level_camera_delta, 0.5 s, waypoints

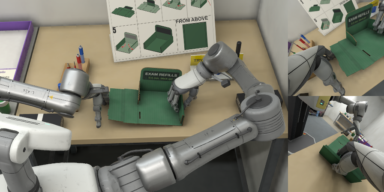R 99 1087 1051, -11 99 -1, -97 -11 -22, 4, tips 18 45 132, 25 67 136, 6 64 136, -13 60 129. L -172 1076 1021, 17 97 -15, -9 -14 -99, 104, tips 9 10 133, 24 -112 135, 7 -113 136, -11 -114 132. Base. Camera 1107, -2 70 71, 100 3 0

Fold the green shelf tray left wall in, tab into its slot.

R496500499501499470496t503518492i499489497m500494497r501490495 L504487505506524500500t500500500i503499500m500500500r500500500 B500500500
